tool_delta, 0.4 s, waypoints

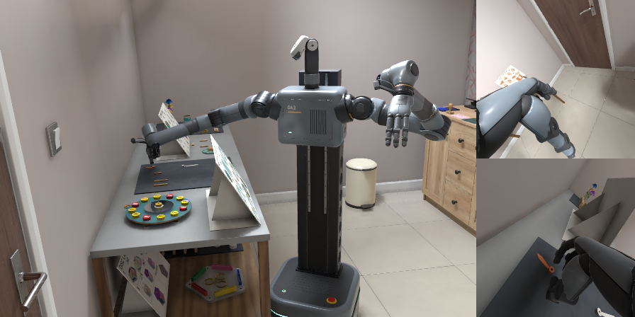R -499 695 2200, -1 100 -1, -8 1 100, 14, tips 17 25 108, 26 68 109, 6 44 75, -13 40 66. L 482 379 1338, 0 100 0, 40 0 92, 96, tips 17 13 122, 29 -106 123, 6 -107 125, -18 -107 121. Base. Camera 736, -2 30 95, 100 5 0

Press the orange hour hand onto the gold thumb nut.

R493520507499499515501t500500500i500500500m500500499r500500500 L500500500
